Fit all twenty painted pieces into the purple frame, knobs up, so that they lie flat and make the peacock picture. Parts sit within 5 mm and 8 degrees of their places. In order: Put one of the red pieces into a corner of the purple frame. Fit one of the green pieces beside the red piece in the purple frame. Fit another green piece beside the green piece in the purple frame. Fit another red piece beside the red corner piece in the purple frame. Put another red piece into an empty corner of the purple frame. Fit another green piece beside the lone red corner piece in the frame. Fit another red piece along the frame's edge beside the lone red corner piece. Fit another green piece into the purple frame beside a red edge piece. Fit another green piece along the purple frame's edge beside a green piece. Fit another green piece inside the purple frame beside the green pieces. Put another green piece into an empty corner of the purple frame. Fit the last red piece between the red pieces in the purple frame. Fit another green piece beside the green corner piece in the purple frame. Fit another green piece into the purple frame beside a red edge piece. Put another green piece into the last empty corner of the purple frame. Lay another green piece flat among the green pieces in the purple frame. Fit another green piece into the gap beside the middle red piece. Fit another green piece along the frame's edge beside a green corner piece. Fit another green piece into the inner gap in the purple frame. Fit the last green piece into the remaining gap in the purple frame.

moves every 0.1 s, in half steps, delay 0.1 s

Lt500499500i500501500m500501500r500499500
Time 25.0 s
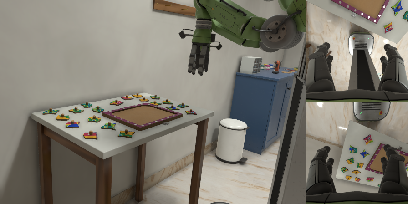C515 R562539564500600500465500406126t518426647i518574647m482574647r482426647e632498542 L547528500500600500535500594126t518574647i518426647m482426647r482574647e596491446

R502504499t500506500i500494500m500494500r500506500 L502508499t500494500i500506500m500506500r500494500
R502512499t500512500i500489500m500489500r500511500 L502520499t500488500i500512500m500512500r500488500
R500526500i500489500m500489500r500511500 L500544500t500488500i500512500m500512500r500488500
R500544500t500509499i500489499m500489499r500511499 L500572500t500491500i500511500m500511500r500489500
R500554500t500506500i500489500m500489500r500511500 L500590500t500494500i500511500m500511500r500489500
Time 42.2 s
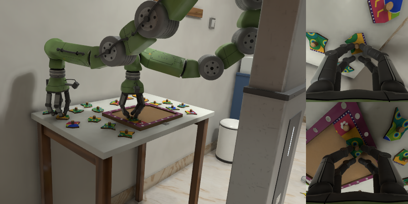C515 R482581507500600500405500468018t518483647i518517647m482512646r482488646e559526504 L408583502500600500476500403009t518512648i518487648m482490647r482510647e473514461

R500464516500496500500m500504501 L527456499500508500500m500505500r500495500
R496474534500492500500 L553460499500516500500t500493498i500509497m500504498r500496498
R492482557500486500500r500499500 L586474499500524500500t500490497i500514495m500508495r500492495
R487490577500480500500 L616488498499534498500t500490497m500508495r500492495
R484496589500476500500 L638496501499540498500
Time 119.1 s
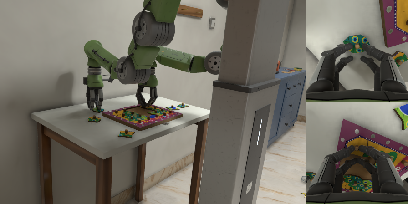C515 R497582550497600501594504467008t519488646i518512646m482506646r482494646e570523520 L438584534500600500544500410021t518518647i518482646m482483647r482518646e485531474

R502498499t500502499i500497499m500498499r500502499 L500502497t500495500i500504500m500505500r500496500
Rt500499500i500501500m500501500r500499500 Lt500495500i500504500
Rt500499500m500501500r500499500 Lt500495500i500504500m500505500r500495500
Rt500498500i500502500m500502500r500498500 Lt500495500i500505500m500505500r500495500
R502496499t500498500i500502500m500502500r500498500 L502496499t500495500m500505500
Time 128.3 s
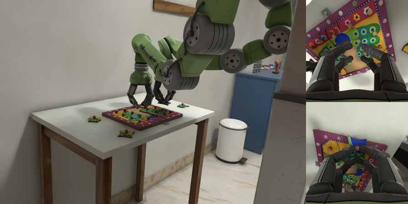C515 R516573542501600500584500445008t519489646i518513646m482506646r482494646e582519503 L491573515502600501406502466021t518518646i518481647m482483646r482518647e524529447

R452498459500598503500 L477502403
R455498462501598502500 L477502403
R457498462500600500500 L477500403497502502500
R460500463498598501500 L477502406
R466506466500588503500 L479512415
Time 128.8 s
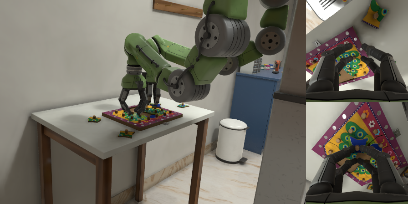C515 R503574532501600500508500400008t519490646i518513646m482506646r482494646e573521503 L484573489501600501405501468021t518518646i518481647m482483646r482518647e529533430

R472514471501576502500 L483520427
R481524479500556500500 L489524447
R490528487498536501500 L494524467
R498520494 L499516486
hold
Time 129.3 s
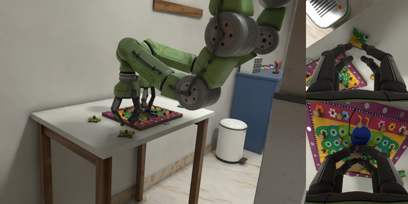C515 R496578525501600500450501414008t519490646i518513646m482506646r482494646e569523502 L480578472501600500405501468021t518518646i518481647m482483646r482518647e534535421

hold
hold
R503498500500502500500 L502498499
hold
hold
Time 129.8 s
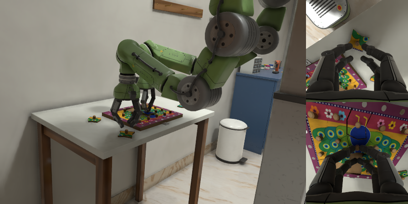C515 R496579525500600500448500415008t519490646i518513646m482506646r482494646e569523501 L480579472500600500405500468021t518518646i518481647m482483646r482518647e534535421

hold
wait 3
R501502502497500505500 L500508500
R502504503495500509500 L501518502
R502508503 L503522500
R503508500 L503520500
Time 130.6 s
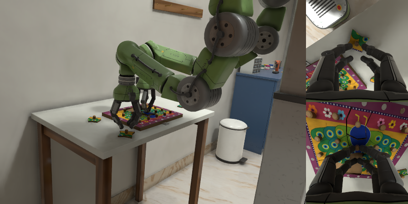C515 R496580525497600498448497415008t519490646i518513646m482506646r482494646e571524502 L480581472501600500405500468021t518518646i518481647m482483646r482518647e534536421

R504508499
R505508496 L502502499
hold
hold
hold
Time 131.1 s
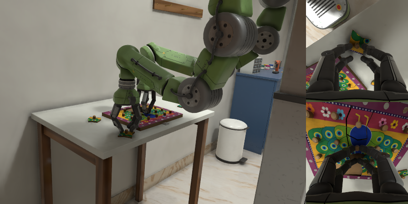C515 R496581525496600498448496415007t519489646i518513646m482506646r482494646e571525502 L480584472500600500405500468021t518518646i518481647m482483646r482518647e535536421

hold
hold
hold
L501500502
hold
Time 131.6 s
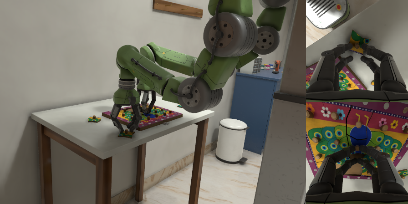C515 R496581525496600498448496415007t519489646i518513646m482506646r482494646e571525502 L480584472500600500405500468021t518518646i518481647m482483646r482518647e535536421

hold
hold
R503496498
R503490498 L502498499
R502488499
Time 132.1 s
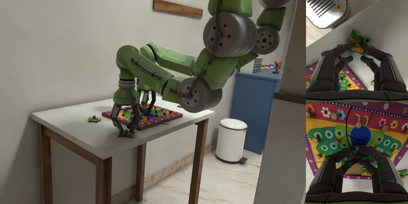C515 R496581525496600498447496415007t519489646i518513646m482506646r482494646e571525502 L480584472500600500405500468021t518518646i518481647m482483646r482518647e535536421

R503488500
hold
hold
hold
hold
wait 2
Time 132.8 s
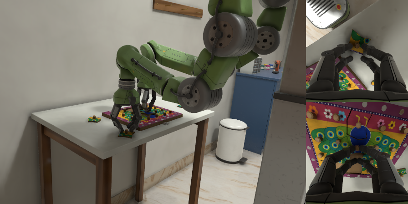C515 R496579525496600498448496415008t519489646i518513646m482506646r482494646e571525502 L480584472500600500405500468021t518518646i518481647m482483646r482518647e535536421

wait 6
R501502502
R500506503
R501508502
R502508499
R503508498
R503506498
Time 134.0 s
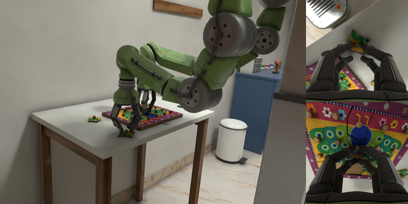C515 R496581526496600498447496415008t519489646i518513646m482506646r482494646e571525502 L480584472500600500405500468021t518518646i518481647m482483646r482518647e535536421

hold
hold
Rt500505498i500493497m500494497r500506497 L502500499t500497500i500503500m500502501r500497500
Rt500502499i500497499m500498499r500502499 Lt500495500i500505500m500504501r500494500
Rt500499500i500501500m500501500r500499500 Li500505500m500504500
Rt500499500i500501500m500501500r500499500 Lt500495500i500505500m500506500r500494500
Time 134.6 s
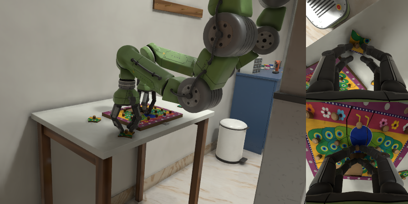C515 R496582525496600498448496415008t519489646i518513646m482506646r482494646e571525502 L480584472500600500405500468016t518515647i518483647m482484647r482516647e535536421

Rt500498500i500502500m500502500r500498500 Lt500495500i500505500m500506500r500494500
R502496499t500497500i500502500m500502500r500498500 L502496499t500495500i500505500r500494500
R502480499t500494500i500506500m500507500r500493500 L503482500t500501500i500500499m500506500r500494500
R504466502i500505500m500509500r500491500 L502466503m500506499
R512462509500496500500t500497500i500502500 L504456515501496502500t500495498i500508497m500505498r500495498
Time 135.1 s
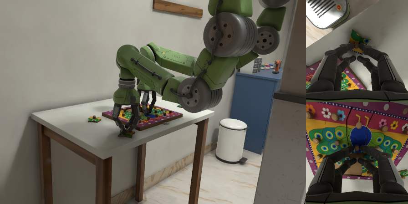C515 R496581525496600498448496415015t519485646i518516646m482510646r482491646e571525502 L480582472500600500405500468009t518511647i518486648m482491647r482507647e535536421

R522468521500488500500 L505458532500490500500t500490496i500512496m500509495r500491495
R539478543500476500500r500497500 L505470565500480500500i500513496
R555488564502464499500 L506482595500470500500
R569496581503454498500 L508492621500460500500t500492497
R581500589503448498500e536488517 L510496635500454500500
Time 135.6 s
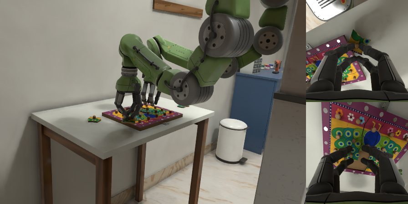C515 R504574534497600497462496407021t519482646i518519646m482517646r482483646e575524504 L481574485500600500411500455007t518511647i518488647m482494646r482505646e529533429

R586500593503446498500 L510498642500454500500
R587498592504446499500 L510496642503452500500
R587500592504446499500 L510496639503452500500
R586502590503446498500 L511498637503454500500
R580508582503450498500 L511506627503458500500
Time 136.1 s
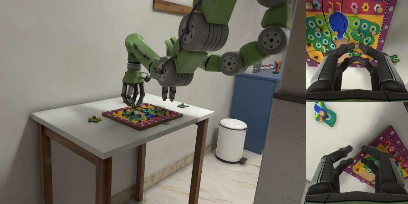C515 R526574559498600499510499401020t519482646i518518646m482517646r482482646e585521508 L483574522500600499438499422007t518511647i518488647m482494646r482505646e519525456

R568518571503458498500 L509514608504464502500
R548524548503470498500 L507522576504472502500
R529522528503480498500 L505528545504482502500
R513512510 L501520517
L498506501504498499500
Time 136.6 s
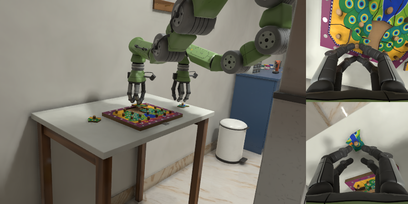C515 R542579575500600499543500410020t519482646i518518646m482517646r482482646e588521513 L485578548499600498463498407007t518511647i518488647m482494646r482505646e515508477

R500498497
hold
R500498497500500500500
hold
hold
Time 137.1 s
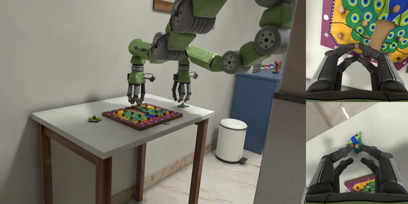C515 R542579576500600500543500410020t519482646i518518646m482517646r482482646e588521513 L485579548500600500464500407007t518511647i518488647m482494646r482505646e515508477

hold
R500498497 L501498494
hold
hold
hold
R500508500 L499500496500494500500
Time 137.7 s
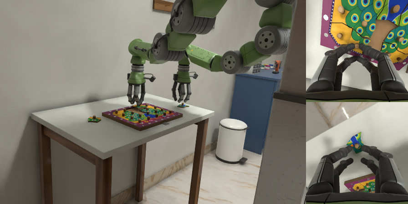C515 R542579576500600500544500410020t519482646i518518646m482517646r482482646e588521513 L485579548500600500464500407007t518511647i518488647m482494646r482505646e515509477

R499516498 L498500494500490500500
R499520498 L498498494500492500500
R499518498 L499496493500494500500
L501498494
L499502496
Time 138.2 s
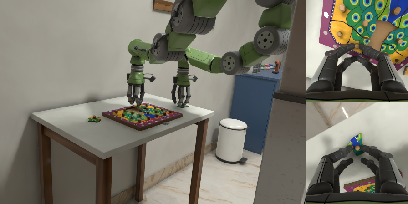C515 R542583576500600500544500410020t519482646i518518646m482517646r482482646e588522514 L484579548500600500469500405007t518511647i518488647m482494646r482505646e515509476

L500506497
L502508499
R500500497 L504508499
L504506499
R500498497 Li500513495
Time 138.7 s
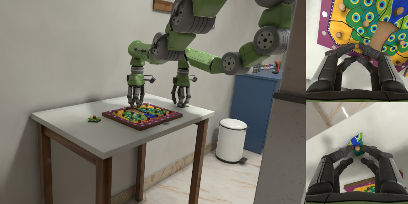C515 R542584576500600500543500410020t519482646i518518646m482517646r482482646e588522514 L485581548500600500470500405007t518511647i518488647m482494646r482505646e514509477

hold
L500500497
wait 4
R500498497
R499498496
hold
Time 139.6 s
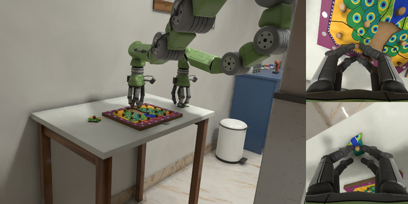C515 R542584576500600500543500410020t519482646i518518646m482517646r482482646e588522514 L485582548500600500469500405007t518511647i518488647m482494646r482505646e514508477

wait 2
Rt500504500i500496500m500496500r500503500 L500498497t500496498i500507497m500504498r500496498
R500500497 Lt500500501i500501500m500501500r500499500
Ri500495500 Lt500501500i500499500m500499500r500501500
Rt500504500i500495500m500496500r500503500 Lt500501500i500498500m500498500r500502500
Rt500504500i500495500r500503500 L502498496t500502499i500498500m500498500r500502500
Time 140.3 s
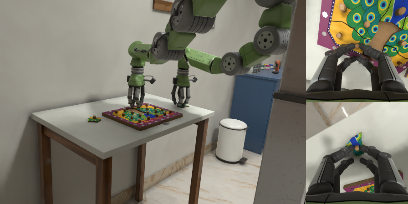C515 R542584575500600500543500410013t519486646i518515646m482514646r482484646e588522513 L485582548500600500469500405010t518512648i518487647m482493646r482506647e514508477

R500494497i500495500m500496500r500503500 L502494496t500503500i500497500m500497500r500503500
R500480497t500499500i500501500m500496501r500503501 L500480497t500506500i500494500m500492500r500510500
R499464496r500503501 L498464497t500504500i500496500m500492500
R489456489500510500500i500500499m500496500r500504500 L491462489500504500500m500493500r500508500
R475458479500522500500m500495500r500505500 L483470478500510500500
